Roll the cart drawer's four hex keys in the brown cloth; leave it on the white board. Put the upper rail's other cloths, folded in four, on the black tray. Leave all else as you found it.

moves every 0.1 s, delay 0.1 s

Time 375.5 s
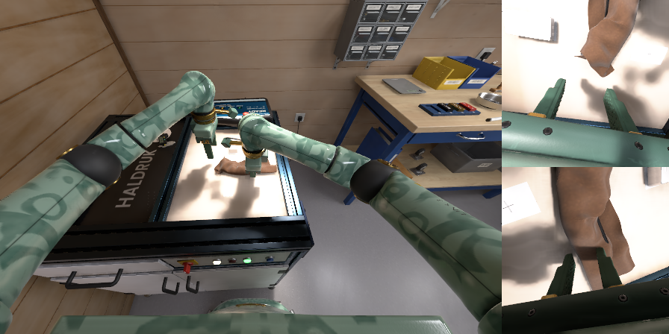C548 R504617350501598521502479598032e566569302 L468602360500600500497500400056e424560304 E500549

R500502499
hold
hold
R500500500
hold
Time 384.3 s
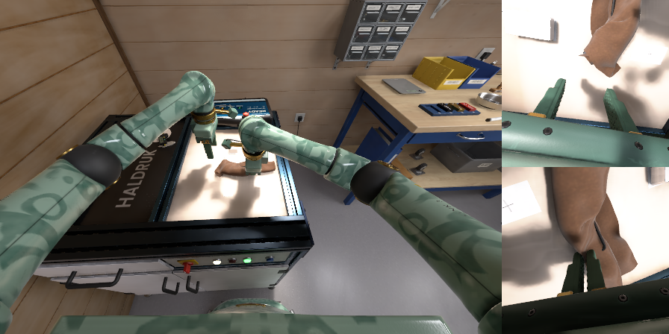C548 R504619349501598521503479598006e566570302 L468602360500600500497500400056e424560304 E500549

R500501499
hold
hold
hold
hold
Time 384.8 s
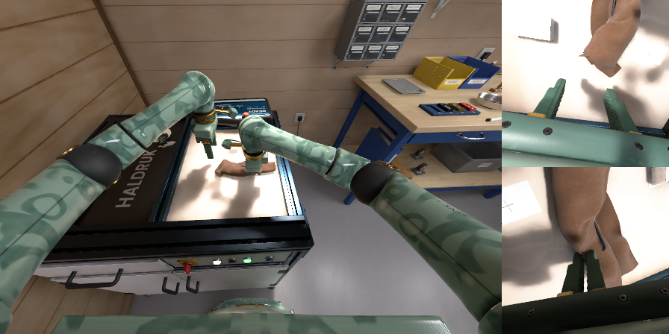C548 R504619349501598521503479598006e566570301 L468602360500600500497500400056e424560304 E500549

hold
hold
hold
hold
hold
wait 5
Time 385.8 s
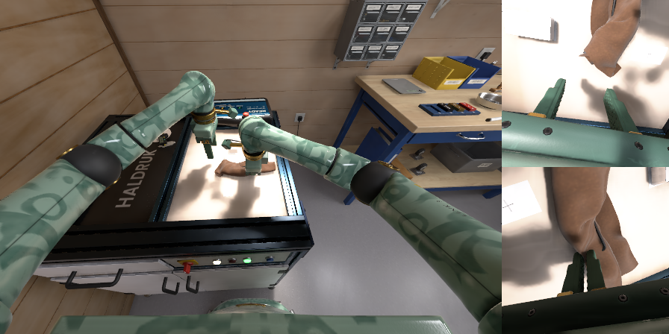C548 R504619349501598521503479598006e566570301 L468602360500600500497500400056e424560304 E500549

hold
R500501499499500500505
R500500499499500500507
R500499500500500500500
R500498500500500500507
R500498500
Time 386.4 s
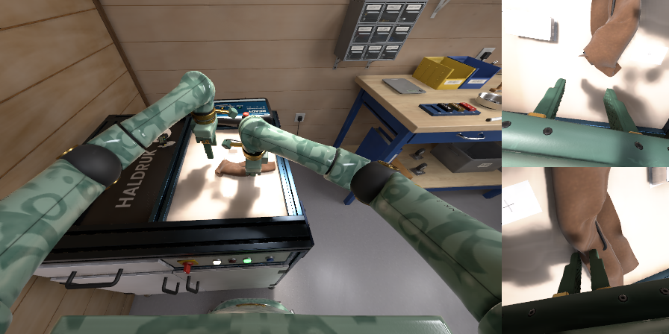C548 R504618349501598521503479598021e566570301 L468602360500600500497500400056e424560304 E500549

hold
R500499499
R500499499
hold
hold
hold
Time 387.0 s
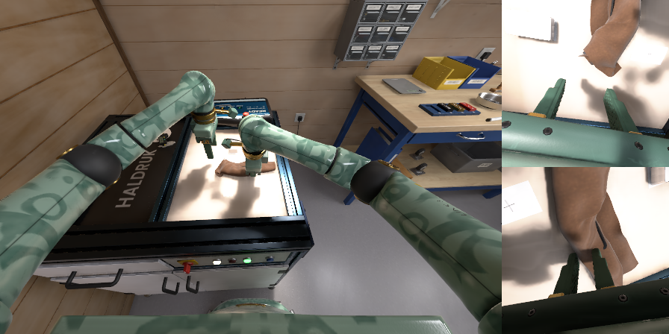C548 R504618349501598520503480598020e566569301 L468602360500600500497500400056e424560304 E500549

hold
R500493500499500501500 L502502495500500496487
R500487500497500502500 L503505491500500492474
R499485501495500502500 L503505490500500491500
R499486502495500502500 L503505490500500491490
R498490504495500502500 L503506490500500493500
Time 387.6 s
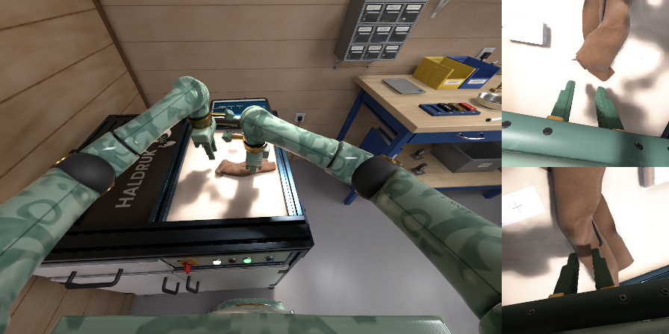C548 R503614349498599516503484599020e566567303 L469604357509600500497500400030e419563301 E500549

R496495507495500503500 L503506491499500495490
R495495508494500503500 L503507491499500495500
R495495508494499502500 L502507491500500495490
R495496508495499502500 L502507490500500496500
R495496508495500502500 L503506491500500496500
